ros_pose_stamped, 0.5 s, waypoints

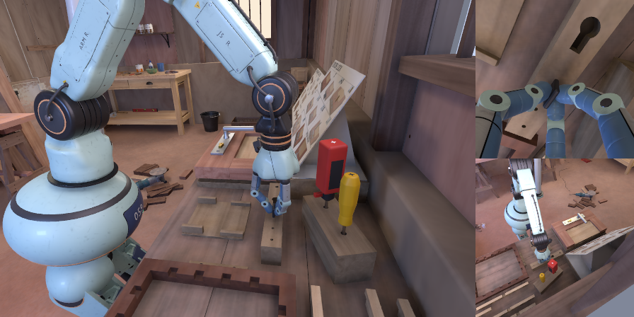R 436 -187 73, 0 0 -100, 97 -25 0, 2, tips 0 -12 147, 6 5 146, -6 5 146. Base. Camera 333 -657 417, 5 91 -42, 100 -8 -6
pose: {position: {x: 0.4364, y: -0.1865, z: 0.0727}, orientation: {x: -0.792, y: -0.611, z: -0.003, w: 0.001}}
gripper: {position: 0.0019}
thumb: {thumb_x: 0.0000, thumb_y: -0.0119, thumb_z: 0.1466}
index: {index_x: 0.0056, index_y: 0.0050, index_z: 0.1457}
middle: {middle_x: -0.0058, middle_y: 0.0047, middle_z: 0.1462}
base: {forward: 0.0000, left: 0.0000, turn_left: 0.000}

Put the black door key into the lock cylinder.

pose: {position: {x: 0.4270, y: -0.1465, z: 0.1341}, orientation: {x: -0.791, y: -0.611, z: -0.004, w: 0.002}}
gripper: {position: 0.0000}
thumb: {thumb_x: 0.0000, thumb_y: 0.0021, thumb_z: 0.1396}
index: {index_x: -0.0074, index_y: -0.0061, index_z: 0.1368}
middle: {middle_x: 0.0072, middle_y: -0.0054, middle_z: 0.1364}
base: {forward: 0.0003, left: 0.0001, turn_left: 0.000}
